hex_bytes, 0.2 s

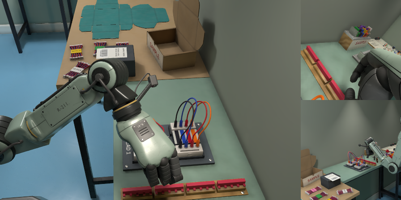R 33 558 406, 16 99 -5, 54 -13 -83, 6, tips 22 38 129, 24 75 131, 7 52 89, -13 49 79. Base. Camera 633, 0 64 77, 100 -1 0

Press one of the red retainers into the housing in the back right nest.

81982085186080D9C9F0F800800800800800800800800800800800800800800800
